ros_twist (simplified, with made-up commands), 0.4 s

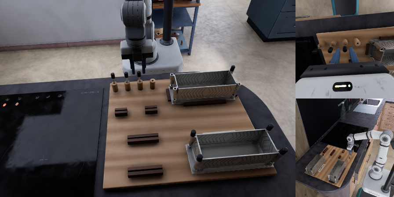R 407 -40 123, 0 0 -100, 0 100 0, 29. Base. Camera 990 -39 626, -65 3 -76, 8 100 -2

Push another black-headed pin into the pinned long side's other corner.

twist: {linear: {x: 0.000, y: 0.000, z: -0.031}, angular: {x: 0.00, y: 0.00, z: 0.00}}
gripper: {position: 0.029}
cmd_vel: {linear: {x: 0.000, y: 0.000}, angular: {z: 0.000}}
